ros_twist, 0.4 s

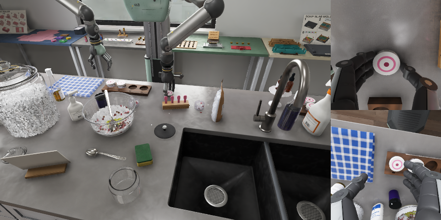R 398 -243 1057, 0 0 -100, -22 98 0, 78, tips 0 -50 145, 23 46 147, 0 46 147, -23 47 147. L 420 193 928, 0 1 -100, 100 -8 0, 57, tips 0 39 145, 23 -31 147, 0 -36 147, -23 -35 146. Base. Camera 1437 415 1597, -77 -18 -62, -21 98 -3

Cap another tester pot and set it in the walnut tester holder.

right_twist: {linear: {x: 0.001, y: 0.000, z: 0.000}, angular: {x: 0.00, y: 0.00, z: 0.00}}
right_gripper: {position: 0.078}
right_thumb: {thumb_x: 0.000, thumb_y: 0.000, thumb_z: 0.000}
right_index: {index_x: 0.000, index_y: 0.000, index_z: 0.000}
right_middle: {middle_x: 0.000, middle_y: 0.000, middle_z: 0.000}
right_ring: {ring_x: 0.000, ring_y: 0.000, ring_z: 0.000}
left_twist: {linear: {x: 0.000, y: 0.000, z: 0.018}, angular: {x: 0.00, y: 0.00, z: 0.00}}
left_gripper: {position: 0.055}
left_thumb: {thumb_x: 0.000, thumb_y: 0.006, thumb_z: 0.000}
left_index: {index_x: 0.000, index_y: -0.004, index_z: 0.000}
left_middle: {middle_x: 0.000, middle_y: -0.007, middle_z: 0.000}
left_ring: {ring_x: 0.000, ring_y: 0.008, ring_z: 0.000}
cmd_vel: {linear: {x: 0.000, y: 0.000}, angular: {z: 0.000}}
